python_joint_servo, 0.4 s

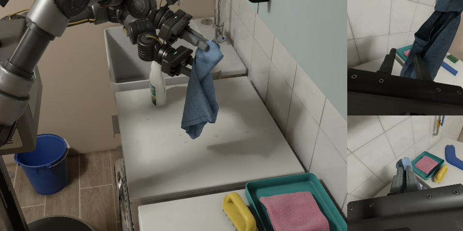R joints 145 -12 -133 86 -79 1 26, 648 -133 426, 75 -52 -41, -57 -82 -1, 7. L joints 93 20 -91 102 -14 -37 101, 660 -79 297, 72 -67 -17, -68 -73 0, 39. Torso joints 703. Base. Camera 389 -1177 995, 12 79 -61, 98 -18 -3
right.servo_j([2.524, -0.217, -2.330, 1.501, -1.375, 0.026, 0.462])
right.gripper.move(0.007)
left.servo_j([1.620, 0.351, -1.596, 1.781, -0.238, -0.653, 1.765])
left.gripper.move(0.039)
torso.move(0.703)
base.move(0.000, 0.000, 0.000)

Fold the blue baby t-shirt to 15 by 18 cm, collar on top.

right.gripper.move(0.008)
left.servo_j([1.606, 0.358, -1.593, 1.702, -0.198, -0.458, 1.695])
